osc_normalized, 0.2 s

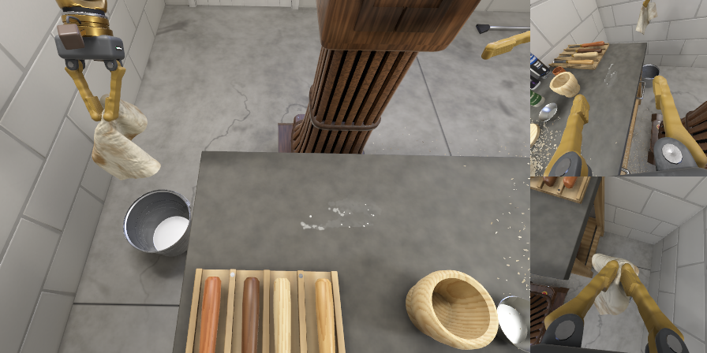R 433 -585 996, 65 1 -76, 0 -100 -1, 3. L 389 107 1062, 34 -84 -43, -92 -39 4, 100. Camera 753 -300 1378, -46 0 -89, -2 100 1

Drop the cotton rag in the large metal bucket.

[-0.059, -0.183, -0.230, 0.001, 0.016, -0.151, 0.96, 0.000, 0.000, 0.000, 0.000, 0.000, 0.000, -1.00]
